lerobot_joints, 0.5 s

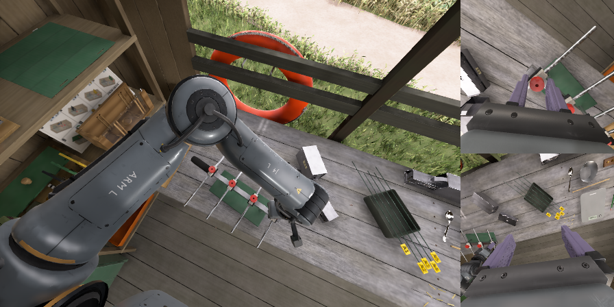R joints 137 12 130 63 68 62 26, 538 -525 488, 1 1 -100, -10 -99 -1, 94. L joints 101 -14 -125 93 -52 9 -141, 363 -94 124, 0 0 -100, -37 93 0, 36. Torso joints 587. Base. Camera 217 25 799, 40 18 -90, 40 -91 0
{"right_j1.pos": 136.7, "right_j2.pos": 12.0, "right_j3.pos": 130.2, "right_j4.pos": 62.8, "right_j5.pos": 68.3, "right_j6.pos": 61.8, "right_j7.pos": 25.8, "right_grip.pos": 100, "left_j1.pos": 101.5, "left_j2.pos": -13.7, "left_j3.pos": -124.6, "left_j4.pos": 93.5, "left_j5.pos": -52.0, "left_j6.pos": 8.9, "left_j7.pos": -141.2, "left_grip.pos": 39, "t1.pos": 586.8, "forward.pos": 0.0, "left.pos": 0.0, "turn_left.pos": 0.0}

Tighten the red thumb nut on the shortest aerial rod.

{"right_j1.pos": 136.7, "right_j2.pos": 12.0, "right_j3.pos": 130.3, "right_j4.pos": 62.8, "right_j5.pos": 68.3, "right_j6.pos": 61.8, "right_j7.pos": 25.8, "right_grip.pos": 100, "left_j1.pos": 92.7, "left_j2.pos": -9.3, "left_j3.pos": -115.1, "left_j4.pos": 91.1, "left_j5.pos": -64.4, "left_j6.pos": 2.0, "left_j7.pos": -84.2, "left_grip.pos": 39, "t1.pos": 586.9, "forward.pos": 0.0, "left.pos": 0.0, "turn_left.pos": 0.0}
